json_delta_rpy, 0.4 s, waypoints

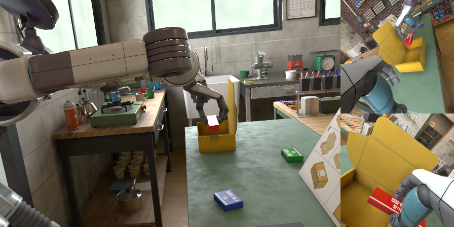R 780 57 950, 6 -4 -100, 96 -27 7, 35, tips 21 28 153, 30 83 154, 6 84 154. L 832 421 969, 3 -8 -100, -33 94 -9, 60, tips 22 -18 153, 30 -98 155, 6 -98 154. Base. Camera 388 -1119 1280, 17 96 -23, 98 -20 -9

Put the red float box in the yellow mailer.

{"right": {"position": {"x": 17.9, "y": 66.0, "z": -23.7}, "rotation": {"roll": 1.1, "pitch": -0.3, "yaw": 0.0}, "grip": 0.17, "thumb": {"thumb_x": 1.0, "thumb_y": 10.3, "thumb_z": -1.6}, "index": {"index_x": -0.1, "index_y": -5.7, "index_z": -1.1}, "middle": {"middle_x": 0.1, "middle_y": -2.7, "middle_z": -0.8}}, "left": {"position": {"x": -0.5, "y": -0.2, "z": -1.1}, "thumb": {"thumb_x": 0.1, "thumb_y": 0.1, "thumb_z": 0.0}, "index": {"index_x": 0.0, "index_y": -0.2, "index_z": 0.0}, "middle": {"middle_x": 0.0, "middle_y": -0.4, "middle_z": 0.1}}, "base": {"forward": -0.1, "left": 0.0, "turn_left": 0.0}}
